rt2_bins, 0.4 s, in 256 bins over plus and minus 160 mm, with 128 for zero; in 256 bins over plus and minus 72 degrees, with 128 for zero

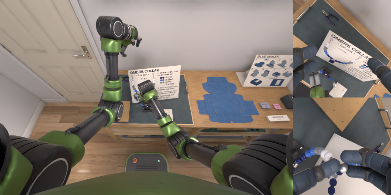R 534 67 982, 35 46 -82, 49 65 58, 3, tips 0 -11 130, 12 7 130, -12 11 131. L 666 96 1328, 41 8 -91, 56 -81 18, 72, tips 0 45 145, 12 -43 147, -12 -44 146. Base. Camera 102 1 1769, 50 1 -87, 1 -100 0

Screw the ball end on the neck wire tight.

0 133 126 128 128 128 43 255 128 131 127 128 126 127 128 127 127 128 128 128 128 128 128 110 128 128 128 128 128 128 128 128 128 128 128 128
